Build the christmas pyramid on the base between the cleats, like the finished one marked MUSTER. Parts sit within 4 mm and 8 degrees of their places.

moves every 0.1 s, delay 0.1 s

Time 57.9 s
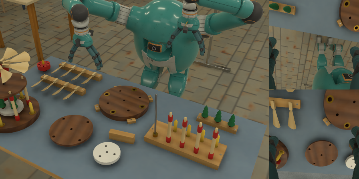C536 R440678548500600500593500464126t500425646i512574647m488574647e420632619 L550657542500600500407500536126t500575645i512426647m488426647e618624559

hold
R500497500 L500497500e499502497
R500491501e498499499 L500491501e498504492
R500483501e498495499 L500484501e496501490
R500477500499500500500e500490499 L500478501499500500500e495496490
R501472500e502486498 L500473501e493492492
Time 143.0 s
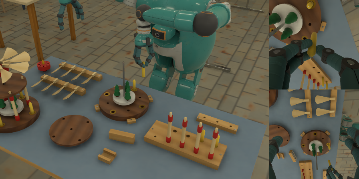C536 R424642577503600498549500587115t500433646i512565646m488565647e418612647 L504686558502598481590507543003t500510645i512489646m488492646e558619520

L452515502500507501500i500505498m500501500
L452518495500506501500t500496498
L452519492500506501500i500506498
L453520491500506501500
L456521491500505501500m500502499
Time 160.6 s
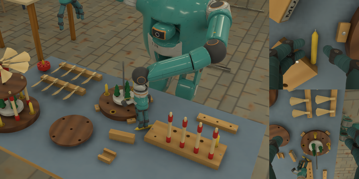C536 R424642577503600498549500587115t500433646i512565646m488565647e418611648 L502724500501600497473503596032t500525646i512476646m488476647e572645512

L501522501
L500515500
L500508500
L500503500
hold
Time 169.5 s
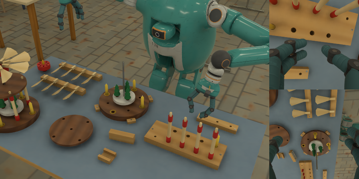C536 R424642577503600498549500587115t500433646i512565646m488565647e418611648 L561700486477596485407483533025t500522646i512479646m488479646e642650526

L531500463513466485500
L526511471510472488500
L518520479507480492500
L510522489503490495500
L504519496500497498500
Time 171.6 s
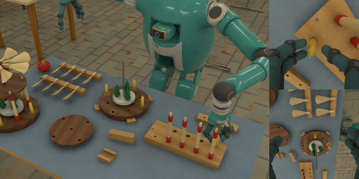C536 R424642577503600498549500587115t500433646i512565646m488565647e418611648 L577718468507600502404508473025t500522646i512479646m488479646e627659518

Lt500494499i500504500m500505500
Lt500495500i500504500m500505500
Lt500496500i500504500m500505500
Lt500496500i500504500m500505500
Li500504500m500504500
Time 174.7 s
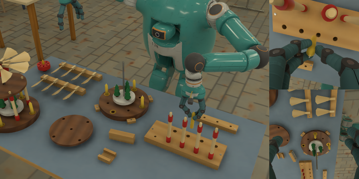C536 R424642577503600498549500587115t500433646i512565646m488565647e418612648 L550698482507600495408509538002t500509644i512488646m488492646e615652513

L451497525500509500500t500495498e464492493
L451501525501504500500t500494498e460496495
L451502525i500507497m500503499
L452503525
L452503525e456496502
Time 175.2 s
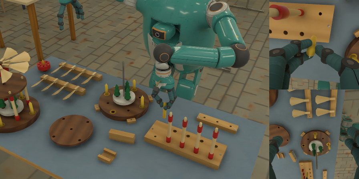C536 R424642577503600498549500587115t500433646i512565646m488565647e418612647 L523697496507600495413509549001t500509645i512489646m488492646e594648509

L451503525t500495498i500506498m500502499e455493505
L451503525i500505498
L451503525t500496498
L451503525m500501499
L452503524
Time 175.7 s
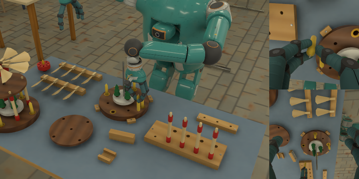C536 R424642577503600498549500587115t500433646i512565646m488565647e418612648 L496699510507600495413509549002t500509645i512488646m488492646e568647514

L452503525i500506498m500501500
L453504524t500494498i500507498m500503500
L462511519t500493497i500508497m500504499
L473519514
L486521507t500495498i500506498m500502499
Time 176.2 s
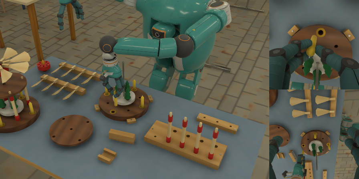C536 R424642577503600498549500587115t500433646i512565646m488565647e418612648 L472703522507600495413509549001t500509645i512489646m488492646e543647527

L495518502t500496498i500505498m500501499
L499511500t500497499i500504498
hold
Lm500501500
Lt500496498i500506498
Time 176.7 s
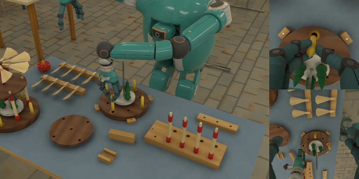C536 R424642577503600498549500587115t500433646i512565646m488565647e418612648 L469709523507600495413509549002t500509645i512488646m488492646e540650530

L501501500t500495498m500502500
L501505499500500502500
L501510499m500502499
L501510499501500501500t500496498i500505498m500501499
L500509500t500497499
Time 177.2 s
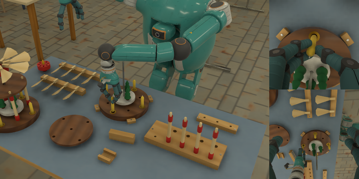C536 R424642577503600498549500587115t500433646i512565646m488565647e418612648 L470712523505600495413507549002t500509645i512488646m488492646e541652529

L500509500500500501500i500504498
L500511500i500506498
L500511499t500496498
L500510500
L500507501
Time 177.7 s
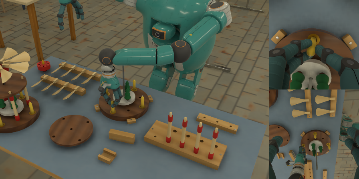C536 R424642577503600498549500587115t500433646i512565646m488565647e418612648 L470717522504600495413506549002t500509645i512489646m488492646e542655530

hold
Lt500495498i500506497
Lt500494498i500507497m500502499
Lt500495498i500505498
Lt500499500i500502500m500501500
Lt500501500i500499500m500499500
Lt500503500i500498500m500497500
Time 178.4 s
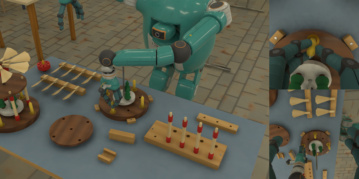C536 R424642577503600498549500587115t500433646i512565646m488565647e418612648 L470718523504600495413506549003t500510645i512488646m488492646e542656530

Lt500504500i500496500m500496500
Lt500505500i500495500m500495500
Lt500509500i500490500m500488501
Lt500508501i500489501m500486502
hold
Li500499501m500496501
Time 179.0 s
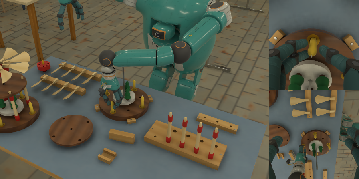C536 R424642577503600498549500587115t500433646i512565646m488565647e418612648 L470719523504600495413506549021t500519645i512479646m488482646e542656530

L500497500t500502500i500503500m500501500
L500486499
L501473498
L507467494500496500500
L516465487500492499500t500501500i500499500m500499500
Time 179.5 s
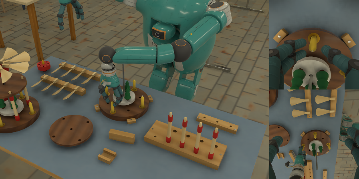C536 R424642577503600498549500587115t500433646i512565646m488565647e418612648 L470713522504600495413506549026t500522645i512478647m488478647e542653529

L526469479501487499500i500499500
L534473473501483500500
L538476470501481500500e534494479
L538476470501480500500
L537476470500480499500e532485484
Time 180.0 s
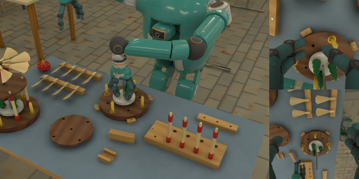C536 R424642577503600498549500587115t500433646i512565646m488565647e418612648 L485696511505600497403506524028t500523645i512478647m488478647e556646519

L537476470500481499500e531479487
L537475470501481499500e531480490
L537475470501481500500e531477492
L539479469501481499500e531481493
L539480469501481500500
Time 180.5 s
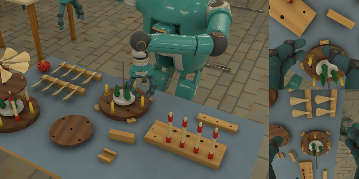C536 R424642577503600498549500587115t500433646i512565646m488565647e418612648 L506683494506600500401506487028t500523645i512478647m488478647e574636512

L540488468501480500500
L539495468500481500500
L533508473500485499500
L524517481500489499500
L512520490500494500500
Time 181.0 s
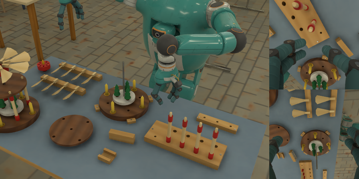C536 R424642577503600498549500587115t500433646i512565646m488565647e418612647 L527678478505600503411506454028t500523645i512478647m488478647e588633509

L504518496
L500510500
hold
hold
L499509500499500499500
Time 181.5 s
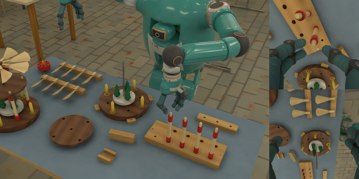C536 R424642577503600498549500587115t500433646i512565646m488565647e418612647 L530685475505600504414506449028t500523645i512478647m488478647e591636509

L499518500
L499522501
L500521500
L500517500
L500512500
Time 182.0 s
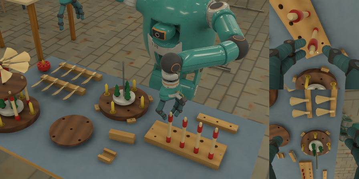C536 R424642577503600498549500587115t500433646i512565646m488565647e418612647 L529694475506600503414507449028t500523645i512478647m488478647e591640509

L500506500499500500500
hold
hold
Lt500496500i500504500m500505500
Lt500492500i500508500m500508500
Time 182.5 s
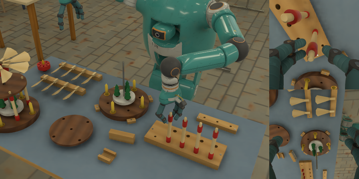C536 R424642577503600498549500587115t500433646i512565646m488565647e418612647 L530697475506600502414506449028t500523645i512478647m488478647e591641509

Lt500493498i500505499m500505499
Lt500498500i500502500m500503500
Lt500496500i500505500m500505500
Lt500497501i500504500
Li500505500
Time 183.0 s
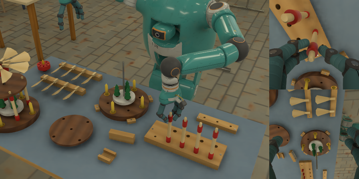C536 R424642577503600498549500587115t500433646i512565646m488565647e418612647 L530697475506600502414506449013t500515645i512485647m488485647e591641509

Lt500493497i500505498m500506498
L500501500t500484492i500511495m500512494
Lt500482491i500513494m500513494
Lt500485493i500511496m500511495
Lt500484493i500512496m500513495
Lt500483492i500513495m500514494
L500498500
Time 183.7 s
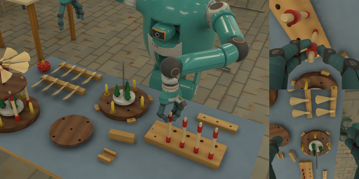C536 R424642577503600498549500587115t500433646i512565646m488565647e418612647 L530697475506600502414506449008t500513644i512487646m488488646e592641509

L500488500
L498478502
L491476509500503500500t500484493i500512495m500513495
L484479519500506500500
L476482528501509500500
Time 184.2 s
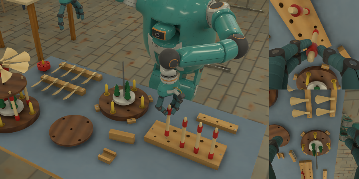C536 R424642577503600498549500587115t500433646i512565646m488565647e418612647 L527689478506600502412506452008t500513645i512487646m488488646e590638509

L471485535501510500500
L468486538500511500500t500486493m500512495
L468486537500512500500i500511495
L467485538501512500500t500486494i500511496
L468486538501511500500e474484507
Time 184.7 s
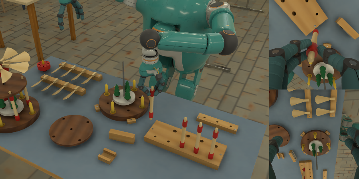C536 R424642577503600498549500587115t500433646i512565646m488565647e418612647 L510680497506600501404506471008t500513645i512487646m488488646e580634510

L468489538501511501500e474483508
L469493537501511500500
L469503537501511500500
L470510534500511501500
L477518527500508501500t500487494i500510496m500511496
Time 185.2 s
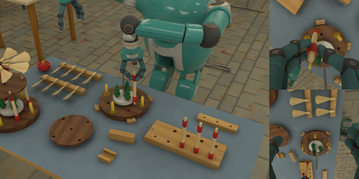C536 R424642577503600498549500587115t500433646i512565646m488565647e418612647 L493678518506600501401507492008t500513645i512487646m488488646e564630515

L486524517500505500500
L493524508
L498518502
L500509501
hold
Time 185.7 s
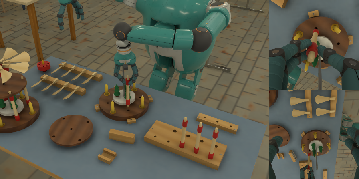C536 R424642577503600498549500587115t500433646i512565646m488565647e418612647 L487688524506600500400506499008t500513645i512487646m488488646e557635518

L500500500
hold
L500501499
L501507499500501500500
L501512499499501499500
L500511499
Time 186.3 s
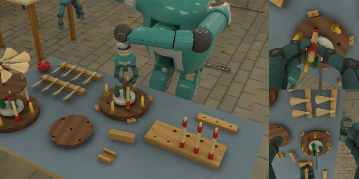C536 R424642577503600498549500587115t500433646i512565646m488565647e418612647 L488690524506600500400506499008t500513645i512487646m488488646e558636517

L499507500
L500508500
L500509500
L500509500
L500509500
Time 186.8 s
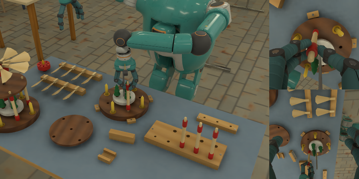C536 R424642577503600498549500587115t500433646i512565646m488565647e418612647 L487695524507600499400507500008t500513645i512487646m488488646e557639517

hold
L500502500
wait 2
Lt500493497i500505498m500506498
Lt500501500i500501500m500501500
Lt500502500i500499500m500499500
Lt500502500i500497500m500497500
Lt500503500i500496500m500496500
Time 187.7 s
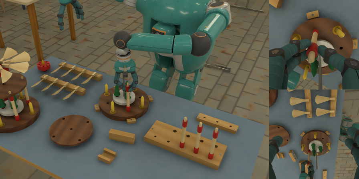C536 R424642577503600498549500587115t500433646i512565646m488565647e418612647 L487697524507600499400507500011t500515645i512487646m488487647e557640517

Lt500507500i500492500m500492500
Lm500493500
hold
Lt500502500
hold
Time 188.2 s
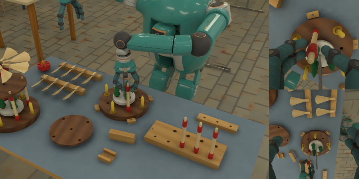C536 R424642577503600498549500587115t500433646i512565646m488565647e418612647 L487697524507600499400507500025t500521645i512479646m488479647e557640517

L500492500
L500479500
L503468497500499500500
L507463492500497500500
L516464484500495500500
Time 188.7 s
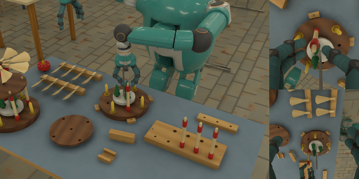C536 R424642577503600498549500587115t500433646i512565646m488565647e418612647 L488687523507600499400507498027t500522645i512478646m488478647e558636517

L526469474500493500500
L533475466500491500500
L536481463501490500500e535486491
L536488462501490500500e535483494
L537493461500490500500
